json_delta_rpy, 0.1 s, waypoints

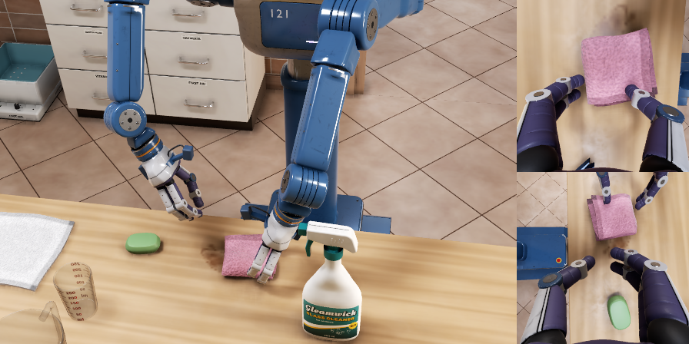R 572 -151 96, 10 53 -84, 99 -1 11, 21, tips 0 -20 145, 12 19 146, -12 18 146. L 637 -1 32, -3 -37 -93, -100 5 2, 62, tips 0 41 145, 12 -34 147, -12 -41 146. Camera 1586 227 1113, -73 -17 -66, -19 98 -5

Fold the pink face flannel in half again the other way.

{"right": {"position": {"x": 0.3, "y": -0.1, "z": -0.3}, "rotation": {"roll": 0.3, "pitch": -0.2, "yaw": 0.1}, "grip": 0.16, "thumb": {"thumb_x": 0.0, "thumb_y": 0.8, "thumb_z": 0.1}, "index": {"index_x": 0.0, "index_y": -0.3, "index_z": -0.1}, "middle": {"middle_x": 0.0, "middle_y": 0.1, "middle_z": 0.2}}, "left": {"position": {"x": -10.1, "y": 3.5, "z": 0.1}, "rotation": {"roll": 0.3, "pitch": -0.9, "yaw": -5.6}, "grip": 0.44, "thumb": {"thumb_x": 0.0, "thumb_y": -3.5, "thumb_z": 0.7}, "index": {"index_x": 0.0, "index_y": -0.6, "index_z": -0.1}, "middle": {"middle_x": 0.0, "middle_y": 6.0, "middle_z": 1.0}}}
